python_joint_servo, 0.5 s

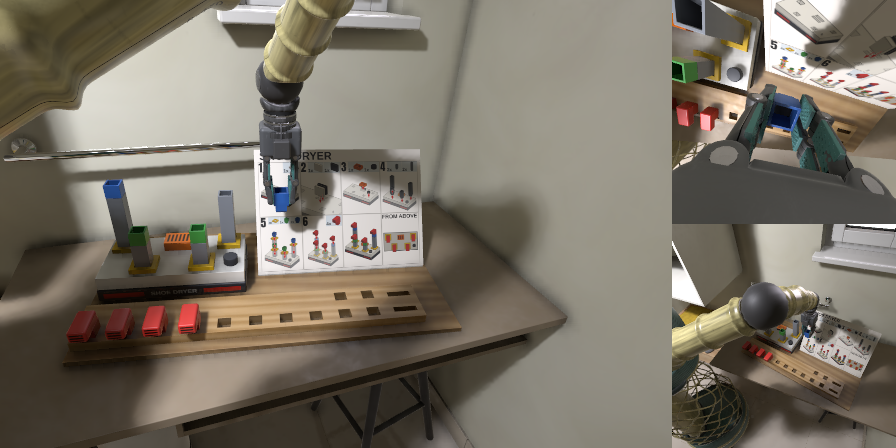R joints 126 29 32 97 -58 -53 12, 789 -221 241, 1 0 -100, 48 -88 0, 31. Torso joints 711. Camera 72 -561 633, 83 24 -51, 32 -95 6
arm.servo_j([2.190, 0.507, 0.564, 1.697, -1.004, -0.924, 0.217])
arm.gripper.move(0.031)
torso.move(0.711)

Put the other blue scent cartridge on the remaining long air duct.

arm.servo_j([2.187, 0.361, 0.654, 1.664, -0.934, -0.953, 0.320])
arm.gripper.move(0.025)
